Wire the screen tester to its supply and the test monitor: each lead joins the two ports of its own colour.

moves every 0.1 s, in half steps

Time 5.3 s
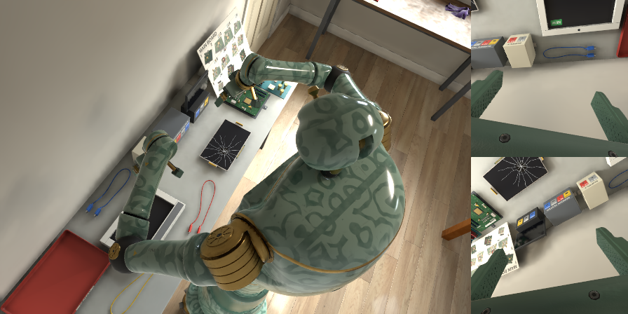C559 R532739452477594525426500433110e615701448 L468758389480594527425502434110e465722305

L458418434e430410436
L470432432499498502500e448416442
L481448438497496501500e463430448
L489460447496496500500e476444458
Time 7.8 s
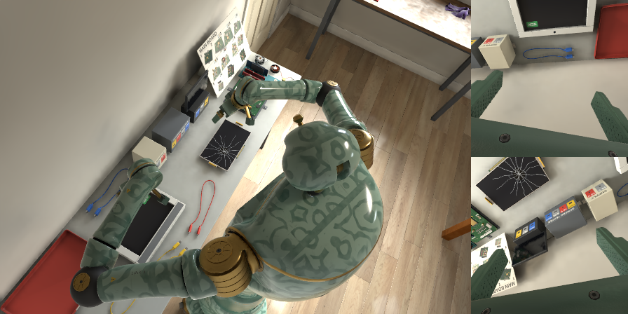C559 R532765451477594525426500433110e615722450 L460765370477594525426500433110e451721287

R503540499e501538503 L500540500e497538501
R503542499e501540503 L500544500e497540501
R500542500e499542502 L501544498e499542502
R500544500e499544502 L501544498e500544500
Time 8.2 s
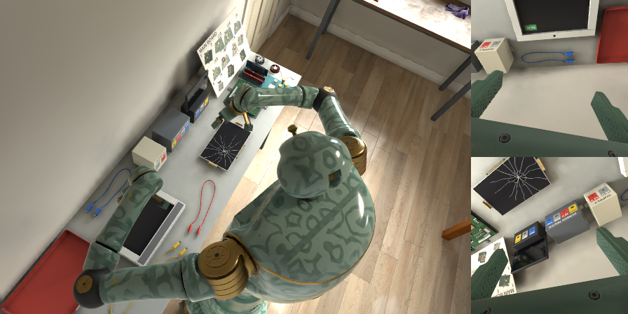C559 R532774452477594525426500433110e616731450 L460774370477594525426500433110e450729287

R500546500e500542500 L501544498e500544500
R500544500e500540500 L500544500e499542502
R501540498e499538502 L500540500e499538502
R501538498e499538502 L501538498e497538501
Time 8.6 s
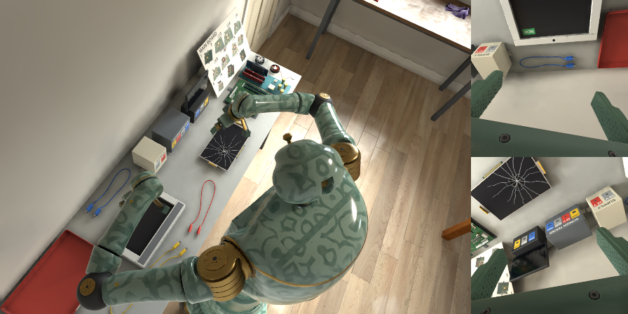C559 R532784451477594525426500433110e616740450 L460784370477594525426500433110e450738287

R500538500e499538502 L501538498e497538501
R500538500e499538502 L500538500e497538501
R500540500e501538503 L500540500e499538502
R503540499e501538503 L500540500e497538501
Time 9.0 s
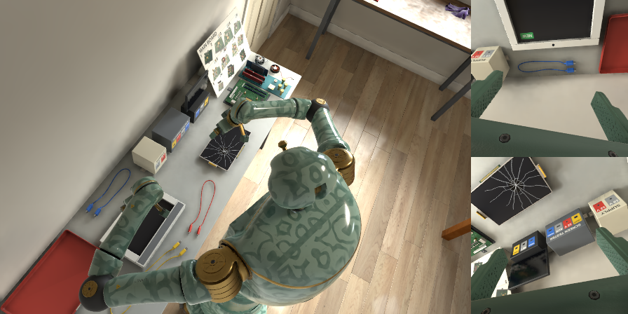C559 R532793452477594525426500433110e615748451 L460793370477594525426500433110e450747287

R503538499e500538504 L500538500e496540502
R500540500e498542503 L501540498e496542502
R498544499e498544503 L501544498e497544501
R498546499e498544503 L500546500e499544502
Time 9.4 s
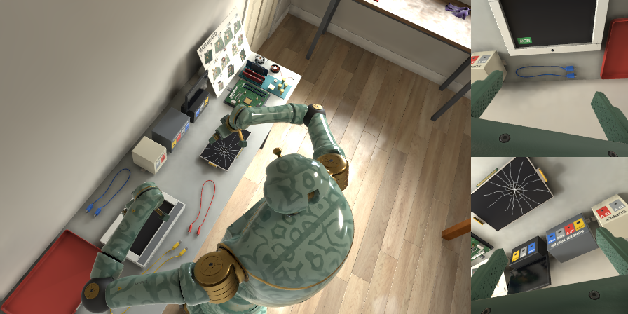C559 R532802452477594525426500433110e615757452 L460802370477594525426500433110e449756287

R500542500e500542504 L500542500e498542503
R503542499e500542504 L503542499e496542502
R503544499e500542504 L503546499e496544502
R500544500e498544503 L500546500e496544502
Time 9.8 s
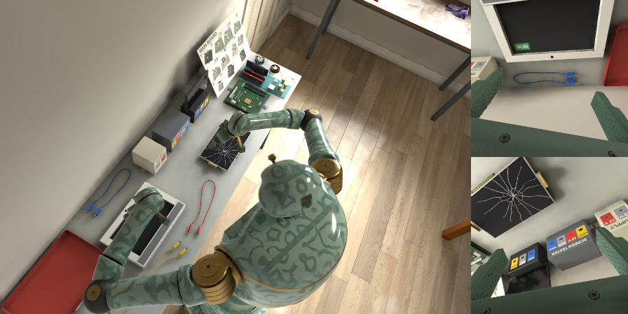C559 R532811451477594525426500433110e615766453 L460811370477594525426500433110e448765288

R500542500e497542505 L500542500e496542502
R500542500e497540505 L500540500e496542502
R501544498e500542504 L501542498e496542502
R501544498e499542506 L501542498e496542502
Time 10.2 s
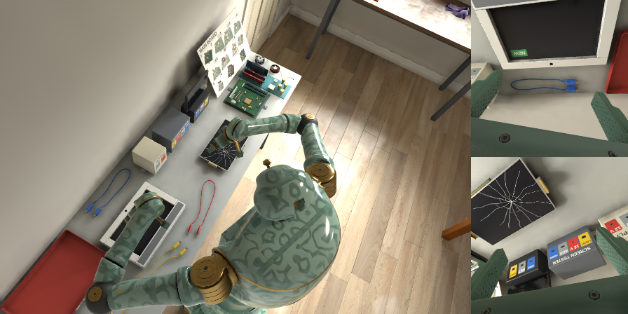C559 R532821451477594525426500433110e615776454 L460821370477594525426500433110e447774288

R500544500e499542506 L500544500e494542503
R500542500e499542506 L500542500e494542503
R500540500e499540506 L500540500e494542503
R501540498e498540508 L501540498e494542503
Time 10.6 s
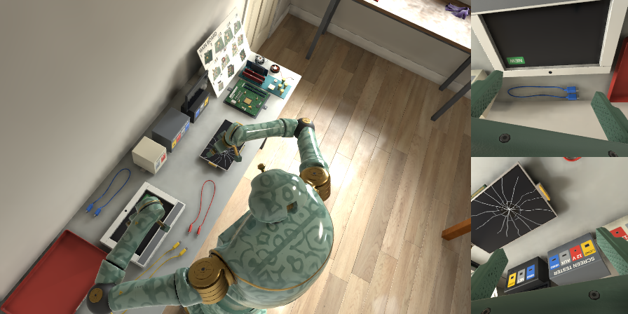C559 R532830452477594525426500433110e615785455 L460830370477594525426500433110e446784288

R501538498e498540508 L501538498e494540503
R500532500e498536508 L500532500e493536505
R500526500e498530508 L500526500e493530505
R501520498e499520506 L500520500e495522504
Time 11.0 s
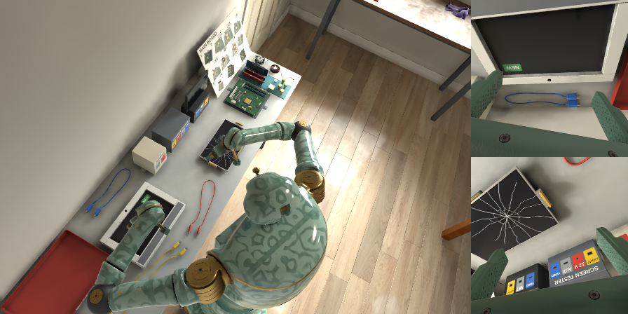C559 R532837451477594525426500433110e614792457 L460837370477594525426500433110e445791289

R503512499e500510504 L501514498e497514501
hold
hold
hold
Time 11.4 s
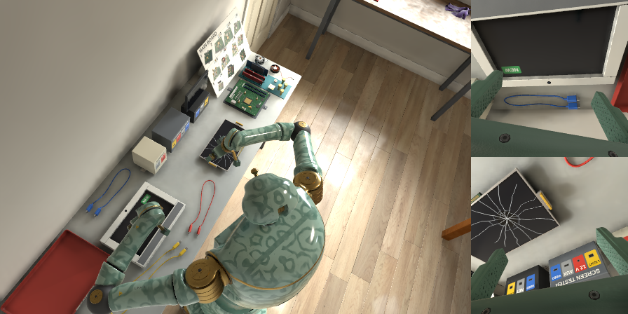C559 R532839452477594526426500433110e614793457 L460839370477594526426500433110e444793289

hold
L492504502499492497497
L481508505499482497489
L462512510500470493500
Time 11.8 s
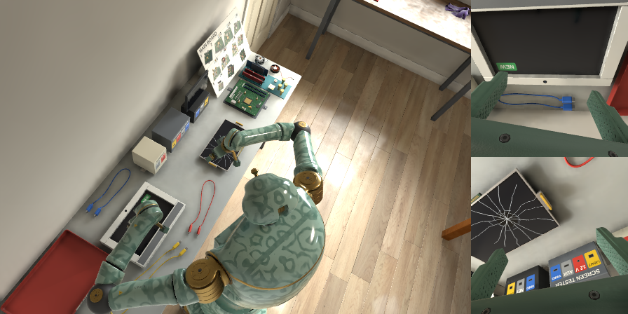C559 R532839451477594525426500433110e614794457 L457840370477594523432501426099e444793290

L448516514499458490492
L440518516502450489500
L437520517502446489491
L439520518504446489500
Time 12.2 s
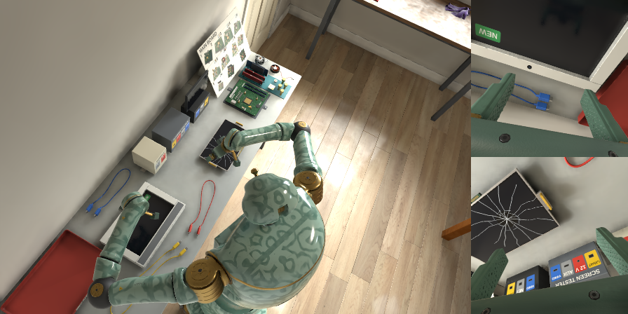C559 R532839451477594525426500433110e614794457 L444844374478596515465506407082e444794294

R500500500 L439520518504446489491
L437518517506446490500
L436518518508444491492
L438518519509444492500
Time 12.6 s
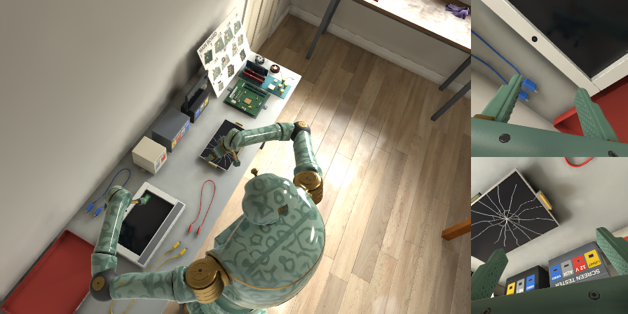C559 R532839452477594525426500433110e614794457 L430849378481598510506512401065e444795299

L436518518508446493491
L437518521510446494500
L437520521512446495491
L435518520512446495500
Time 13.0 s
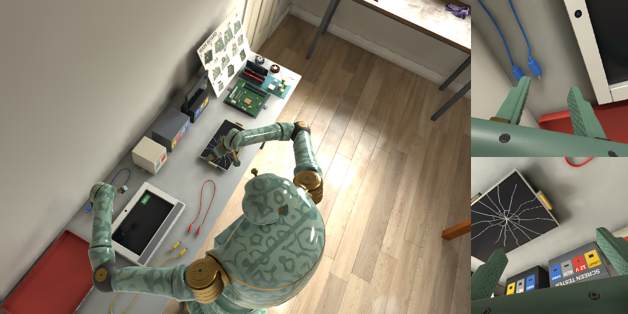C559 R532839452477594525426500433110e614794457 L417853383482598510545517412047e445797306

L435518520511446497493
L438522519513446498500
L443526518513446501500
L452532516512448503500
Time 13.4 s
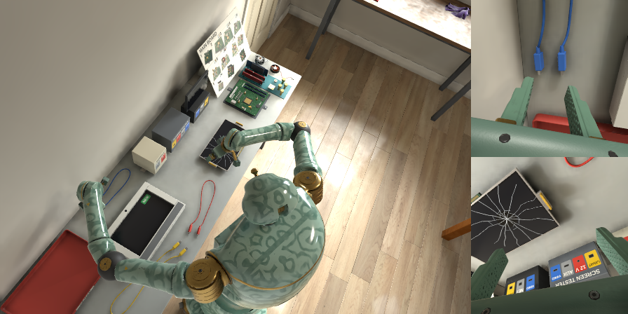C559 R532839452477594525426500433110e614794457 L404858387480597510576522439040e446798315

L462538513511454502500
L475534507508466502500
L486524504505478503497
L495512501503488502497
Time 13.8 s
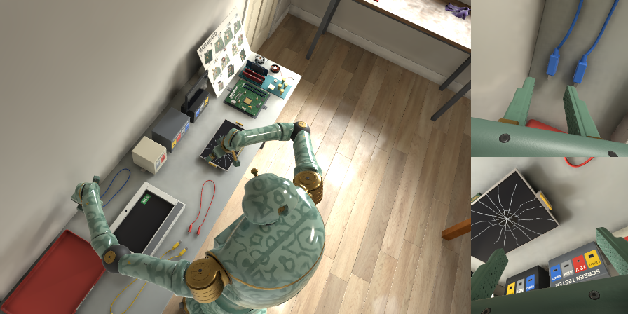C559 R532839452477594525426500433110e614794457 L399865388477597510588525459037e449801321

hold
hold
hold
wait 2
L500508500502500501497
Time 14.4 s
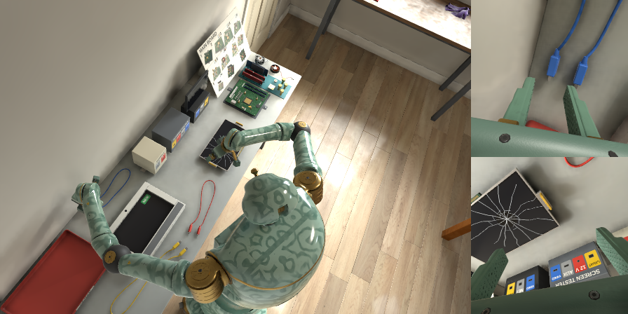C559 R532839452477594525426500433110e614794457 L399865388477597510588525460037e449801321

L497516501500500500491
L497528501500500500500
L496538502
L495542501
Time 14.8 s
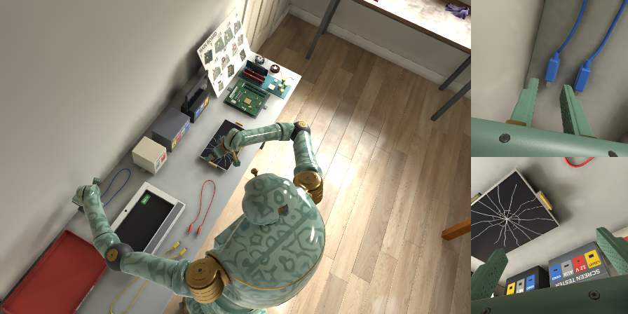C559 R532839452477594525426500433110e614794457 L398871389477597511588526460028e451803324

L494536503
L495526504
L496516502500500500497
L498506499500500500497
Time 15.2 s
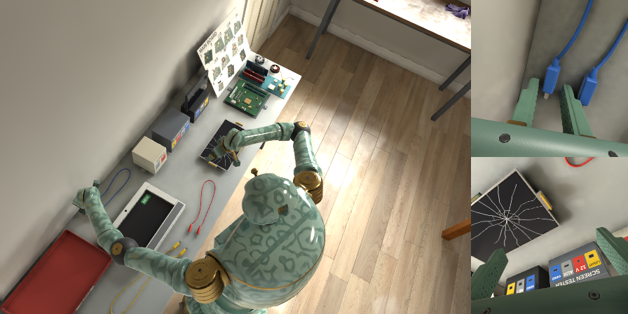C559 R532839452477594525426500433110e614794457 L397877389477597511588525460025e453805329

hold
L500500500500500500490
hold
hold
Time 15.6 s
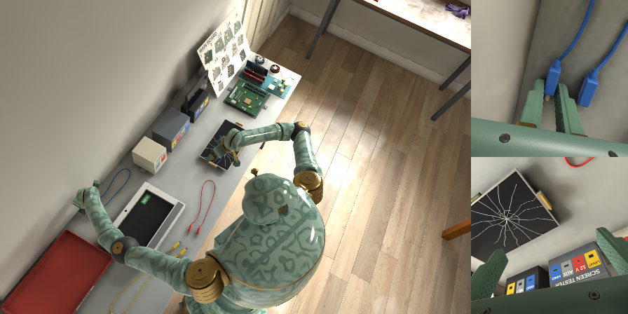C559 R532839452477594525426500433110e614794457 L397877389477597511588525460015e454805329

L501498498502500501485
hold
L498500499500500500500
L500500500
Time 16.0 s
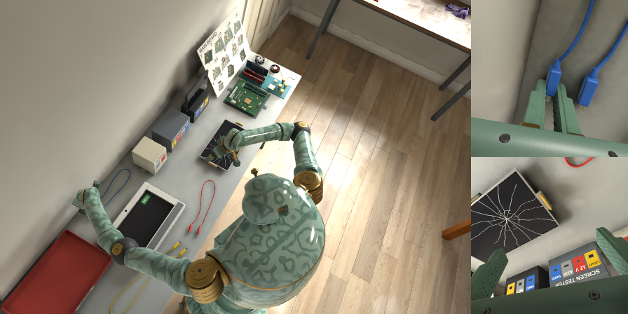C559 R532839451477594525426500433110e614794457 L396877389477597511588526460011e453805329

hold
hold
hold
hold
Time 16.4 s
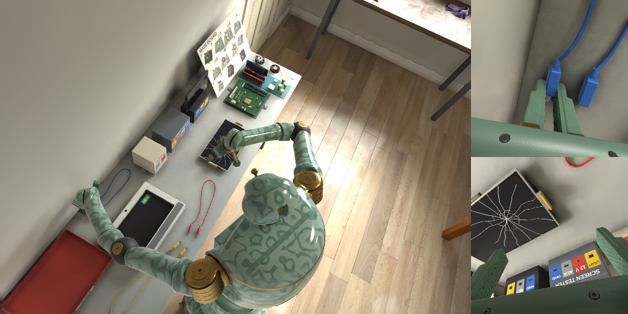C559 R532839452477594525426500433110e614794457 L397877389477597511588526460011e453805329

R487494486495500504493 L500486500
R470486469491502511474 L502468501499502502500
R445476443485502521500 L505440503502510504500
R427468423479502527480 L511414504503518506500
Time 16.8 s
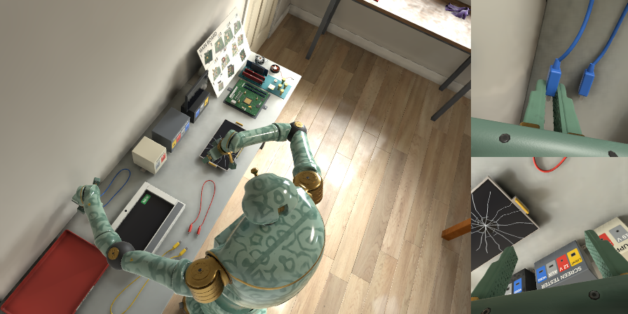C559 R524836443467593518426486434070e610795457 L397868390475596513585528456011e451803324

R416462414476502533500 L518394508506530510500e469466438
R412460412477502535483 L522384513509540512500
R417462417480502535500 L527382513510544510500
R426466425482502531495 L529380514512544511500
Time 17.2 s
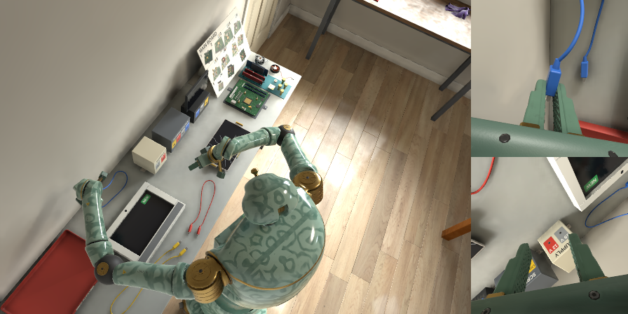C559 R505828425446584504432459439042e599799455 L402844393472592527567539436011e445796311

R450474448487500522500 L529380517512546511500
R473484471494500515500 L534384517513546510500
R488494489498500508500 L553404517516546509500
L576430516517546507500
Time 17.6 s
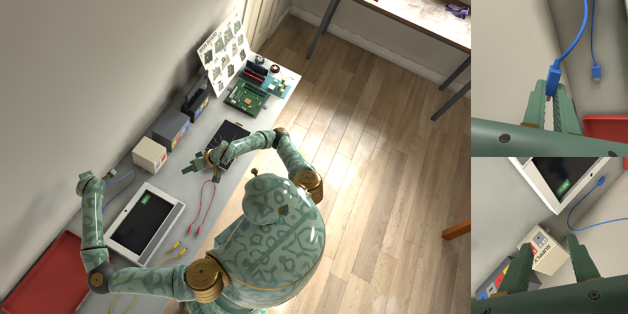C559 R500825419438579500436450442042e594802453 L412822396477586545539551423011e443790303

L598460518517546507500
L617484517518546506500
L629494517517546503500
L634498516518546501500
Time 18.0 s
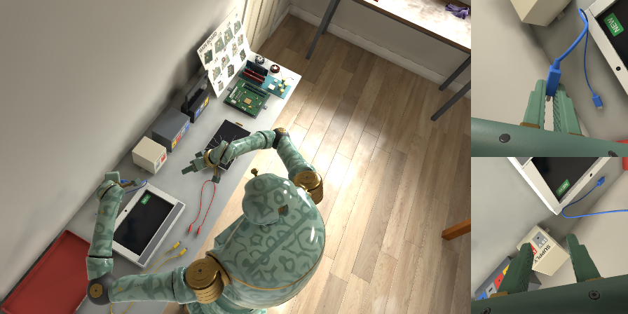C559 R500825419438579500436450442042e594803453 L437818399491579561511561422010e443792296

L633498515519546499500
L633498515518548497500
L633496515518548497500
L635496514518548497500
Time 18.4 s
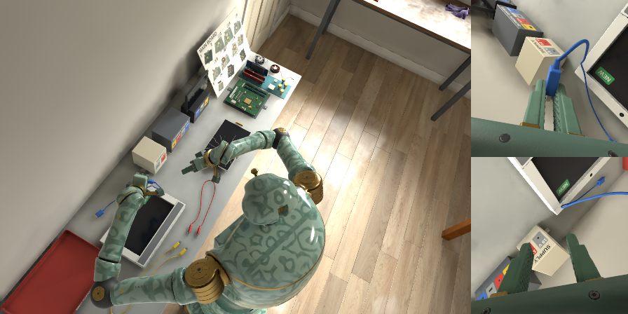C559 R500825419438579500436450442042e594803453 L465817402514570570486571431010e445797295

L630498515517546494500
R501498498 L622504520518546492500
L596522537517546491500
L566540554515546490500
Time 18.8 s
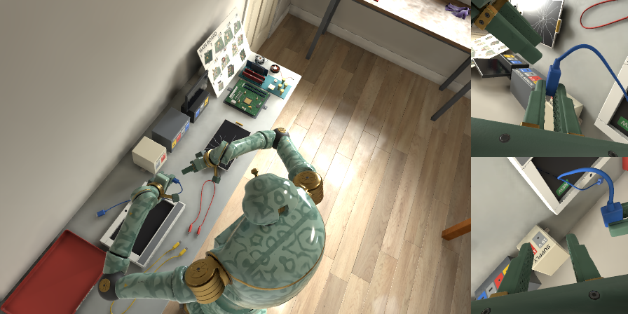C559 R500825419438579501436450442042e594802453 L488821409542560568469580449010e448805301

L536554569515544490500
L517560575513540489500
L508550562509530492500
L505534540507518495500
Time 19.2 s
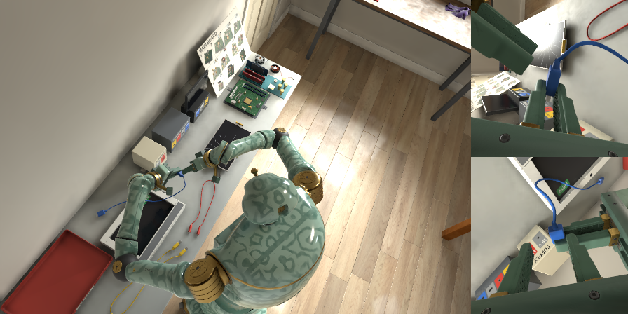C559 R500825419438579501436450442042e594802453 L491831423563551559463586465010e455814317

L502516517504508498500
hold
hold
hold
R496506500500500500497
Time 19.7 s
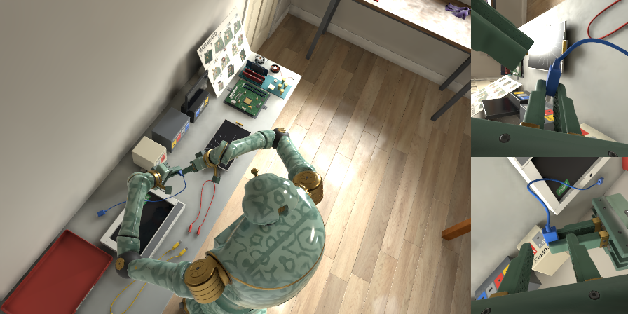C559 R500825419438579500436450442042e594802453 L492833424564550558463587467010e457816320

R488514500
R479526500
R475532499500500500497
R477528500
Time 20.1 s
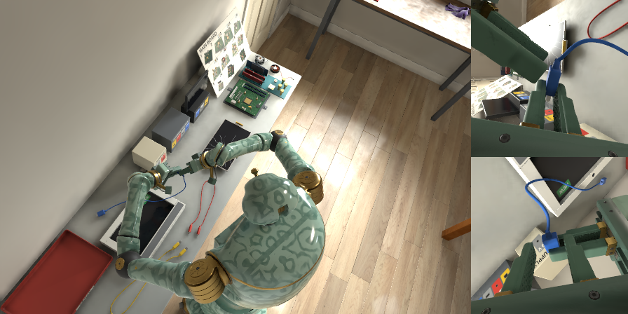C559 R496830419438579500436450442036e592806451 L491833424564550558463587466010e457815320

R483522502500500500488
R489512498
hold
R500500500
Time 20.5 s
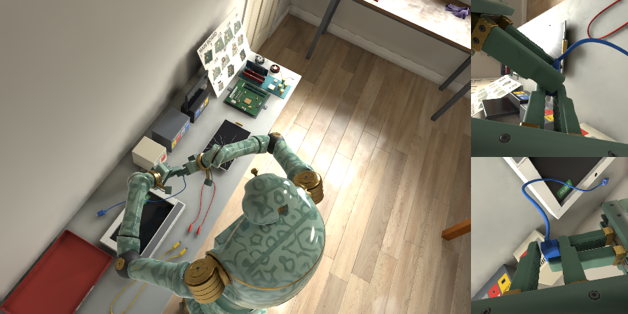C559 R493833419438579500436450442024e590807450 L491833424564550558463587466010e457815320

R500500500500500500476
hold
R502500501
hold
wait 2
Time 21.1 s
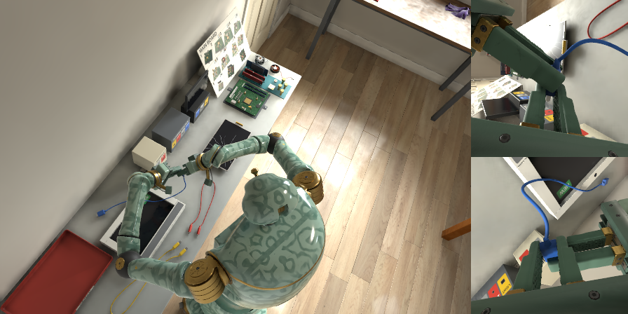C559 R493833419438579500436450442019e590807450 L492833424564550558463587466010e457816320

L499498497500500500510
L499498497500500500505
hold
L500500500
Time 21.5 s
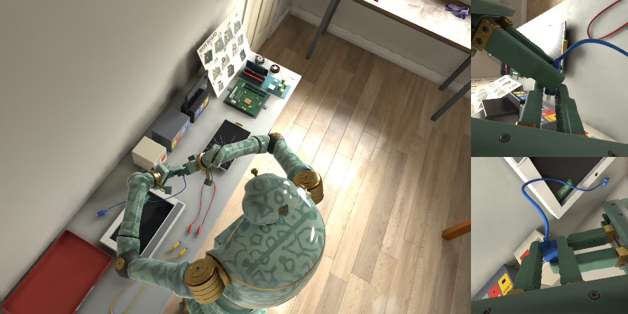C559 R493833419439579500436450442019e590807450 L491833424564550558463587466015e457815320

L500500500500500500508
L498498499
L491492492
L476482481
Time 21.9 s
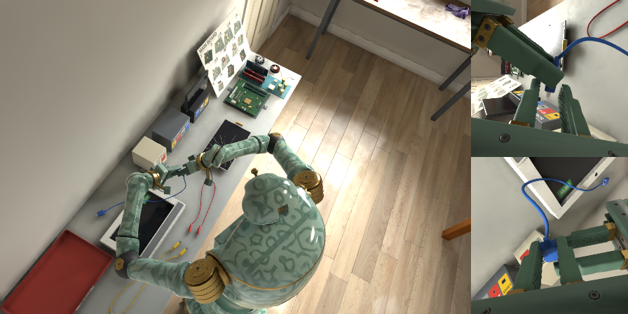C559 R493833419438579500436450442019e590807450 L490832423564550558463587466023e456815319

L456474468499498502500
R499500497503500499500 L438468455498494503500
R493510489507500492500 L422482450493486508503
R482524476515500483500 L406506455486472513500
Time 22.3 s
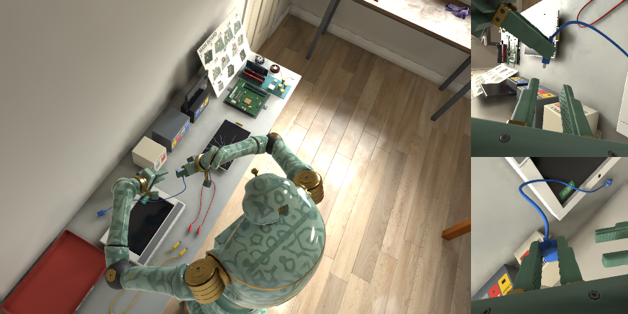C559 R492835418442581503434455440019e588807449 L475828414557555561463584460026e451810310

R468538463522500474500 L399528460479460516500
R458552453532500465500 L393540461474454517500
R456552449535500463500 L392546463470452515504
R460544454533500466500 L392548463469452514500
